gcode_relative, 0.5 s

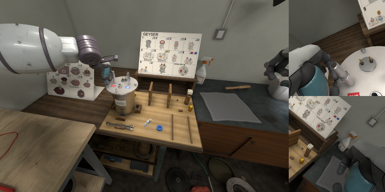R 637 -386 371, 0 1 -100, 98 19 0, 11, tips 24 36 133, 26 80 136, 9 54 93. L 735 332 226, 1 0 -100, -94 -35 0, 6, tips 20 -39 133, 31 -75 135, 9 -56 87. Base. Head 11 40. Camera 226 16 583, 76 14 -64, 19 -98 0

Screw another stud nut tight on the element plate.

T1 G91 G1 X0.0 Y0.0 Z0.0 A0.0 B0.0 C0.0 S11.2
T2 G91 G1 X0.0 Y0.0 Z0.0 A0.0 B0.0 C0.0 S0.0
T2 M100 (thumb) 1.3 -10.1 -2.1
T2 M100 (index) 0.8 10.1 -2.1
